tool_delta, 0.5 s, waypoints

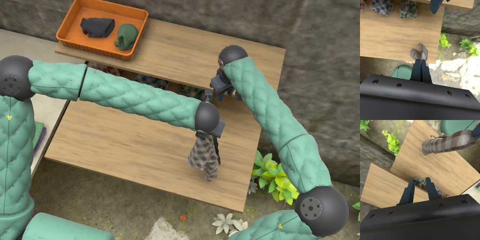R 160 1213 731, -2 100 2, -85 0 -52, 30. L 93 1213 603, 10 95 30, 93 2 -37, 2. Base. Camera 1705, 0 89 46, 100 -1 0

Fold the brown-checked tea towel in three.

R514467482499489484500 L512446480493477536498 B500500500
